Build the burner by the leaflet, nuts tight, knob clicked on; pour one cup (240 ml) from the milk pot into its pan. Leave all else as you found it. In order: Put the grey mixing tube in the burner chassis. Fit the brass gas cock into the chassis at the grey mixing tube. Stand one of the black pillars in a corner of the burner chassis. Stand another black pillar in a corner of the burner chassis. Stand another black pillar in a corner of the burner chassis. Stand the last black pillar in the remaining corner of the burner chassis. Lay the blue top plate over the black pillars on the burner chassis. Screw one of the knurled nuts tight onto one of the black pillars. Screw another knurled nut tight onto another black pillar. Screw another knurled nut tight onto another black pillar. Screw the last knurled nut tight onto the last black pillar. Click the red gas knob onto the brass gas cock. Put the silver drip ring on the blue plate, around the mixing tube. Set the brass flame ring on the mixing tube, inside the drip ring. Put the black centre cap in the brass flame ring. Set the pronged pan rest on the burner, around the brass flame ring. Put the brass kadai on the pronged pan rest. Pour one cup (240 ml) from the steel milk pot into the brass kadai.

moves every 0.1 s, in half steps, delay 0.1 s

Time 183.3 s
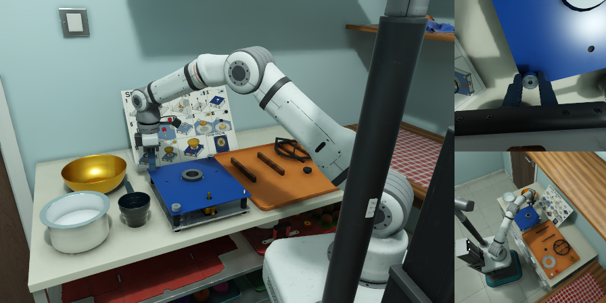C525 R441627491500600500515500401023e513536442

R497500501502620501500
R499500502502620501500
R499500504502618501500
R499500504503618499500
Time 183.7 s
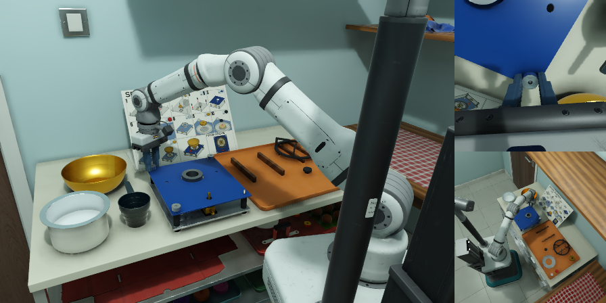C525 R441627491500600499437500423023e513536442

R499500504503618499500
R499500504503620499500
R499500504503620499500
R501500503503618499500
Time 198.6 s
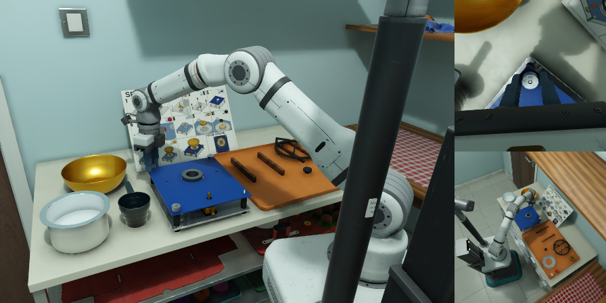C525 R441627491500600500534500594033e513536442

hold
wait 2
R502484501
R506468502500500500506
R528448506500496500500
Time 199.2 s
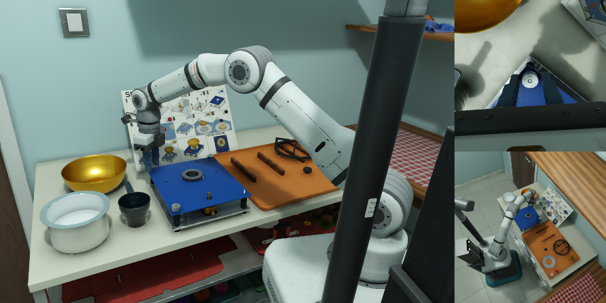C525 R441625491500600500534500594034e513535442

R557442507500492500500
R588458514500486500500
R608484517500482500500
R618502521501480498500
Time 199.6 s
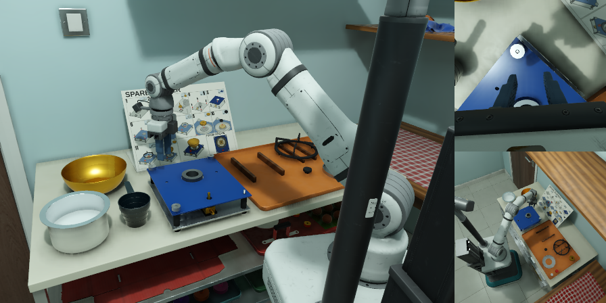C525 R454617493500600500527500596040e521526440

R620502519500482500500
R620502519498482499500
R619502519498482499500
R618504521501480498500
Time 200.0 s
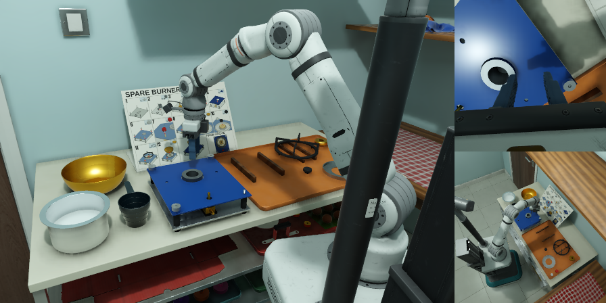C525 R478617497500600500515500599040e535516440

R619502519501480498500
R619504519500480500500
R618506521500482500500
R619506519500482500500
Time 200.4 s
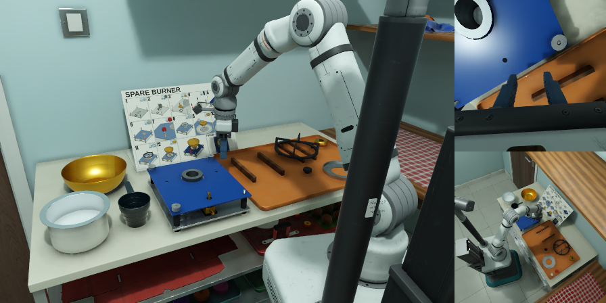C525 R502618501499600500501500600040e548509439

R617506518501482498500
R617510518499480497500
R618510521499480497500
R618512521500482500500
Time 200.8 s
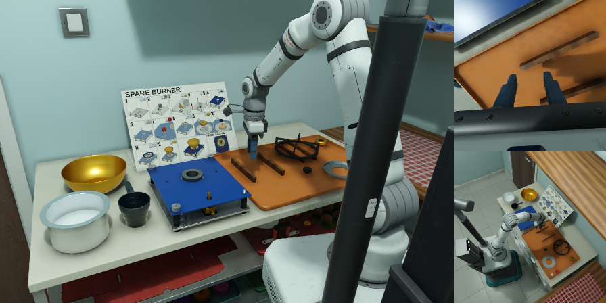C525 R526620505500600500487500599040e558506439

R618510521500482500500
R617510518500480500500
R616510520500480500500
R616510520501482498500
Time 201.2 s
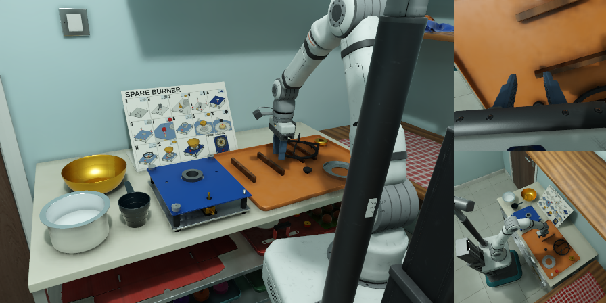C525 R550622510499600500474500597040e568504440

R619512519501482498500
R618512521501480498500
R618510521500480500500
R618510521500482500500
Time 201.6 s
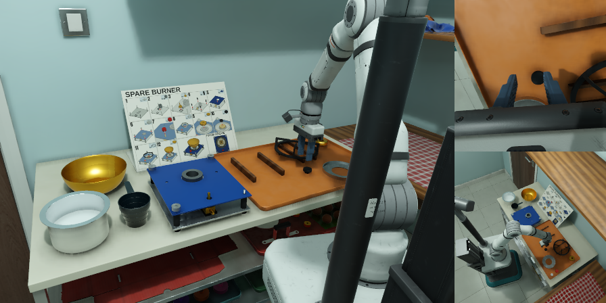C525 R574624514500600500461500592040e577505443

R616512520500482500500
R616512520501480498500
R618510521501480498500
R618510521501482498500
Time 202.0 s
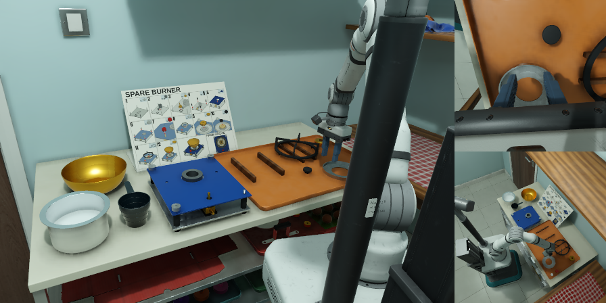C525 R598627518500600500449500586040e587507447

R618510521500482500500
R616512520500480500500
R616510520501480498500
R610510518501482498500
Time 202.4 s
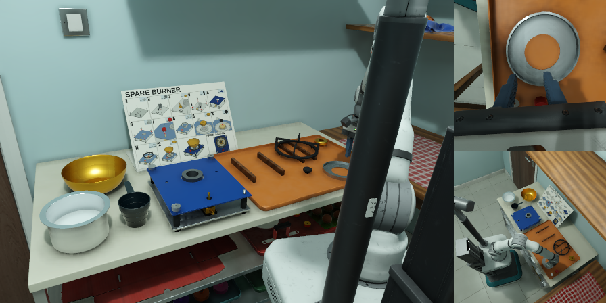C525 R622629522499600500438500579040e598512452

R600510517501484498500
R578508513500488500500
R554504511500492500500
R526502505
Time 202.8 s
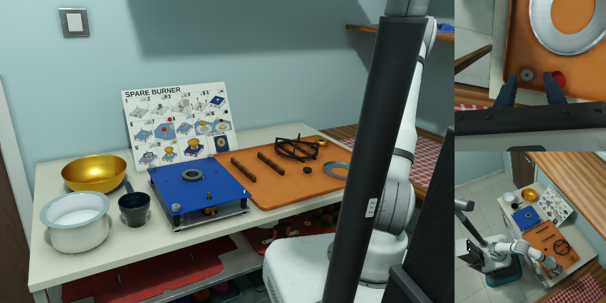C525 R640631525499600500430500572040e608517456

hold
hold
hold
hold
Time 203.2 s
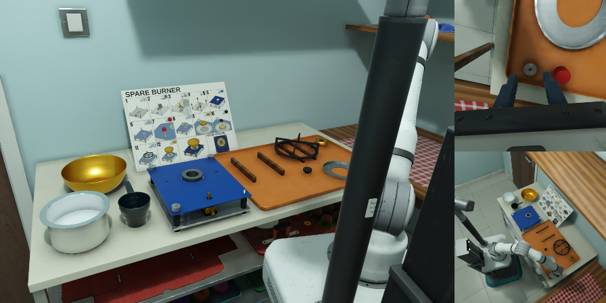C525 R642631525500600500430500571040e610519457

R500510500
R500524500
R500542500
R501550498
R501542498
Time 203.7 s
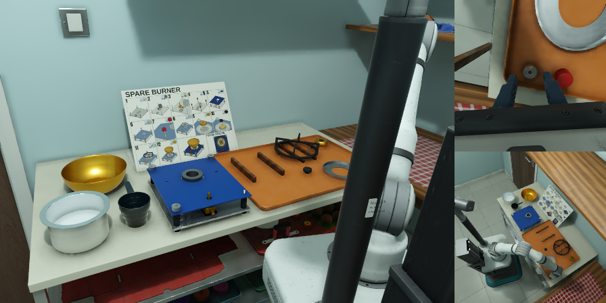C525 R642636525500600500430500571040e611521458

R499530497
R498514499
hold
hold
